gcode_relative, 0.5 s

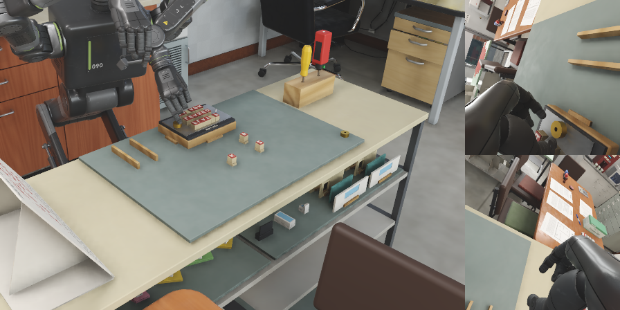R 608 -103 323, 0 0 -100, 100 0 0, 21, tips 15 22 124, 15 72 126, 6 43 74, -10 40 66, -22 39 60. L 505 47 86, 11 32 -94, -95 31 -1, 17, tips 15 -25 124, 15 -70 125, 7 -43 74, -10 -40 66, -22 -39 59. Base. Camera 1717 -582 793, -71 48 -52, 54 84 4

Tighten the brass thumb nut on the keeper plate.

T1 G91 G1 X-0.2 Y-1.0 Z0.0 A0.0 B0.0 C0.0 S21.7
T2 G91 G1 X0.9 Y0.4 Z-7.3 A-0.1 B0.0 C53.6 S17.1
